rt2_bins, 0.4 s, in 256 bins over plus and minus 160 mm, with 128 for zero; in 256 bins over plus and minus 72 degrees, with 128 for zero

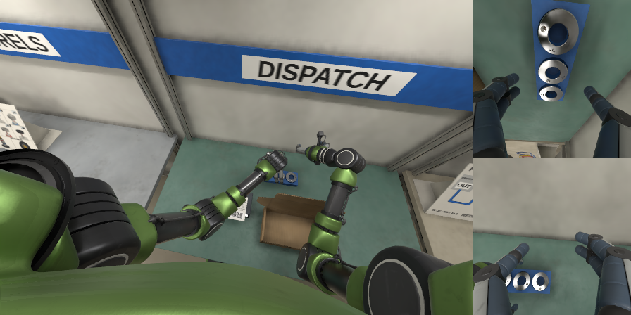R 601 -233 1114, 75 0 -67, 13 -98 14, 72, tips 0 -45 146, 12 44 146, -12 44 147. L 534 -138 946, 1 -28 -96, 100 1 0, 101, tips 0 60 146, 12 -59 147, -12 -59 147. Base. Camera 99 11 1779, 49 10 -86, 19 -98 0

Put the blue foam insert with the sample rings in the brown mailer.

0 128 128 128 128 128 128 109 128 128 128 128 128 128 128 128 128 129 127 91 128 128 128 74 128 122 129 128 133 129 128 133 129 128 128 128
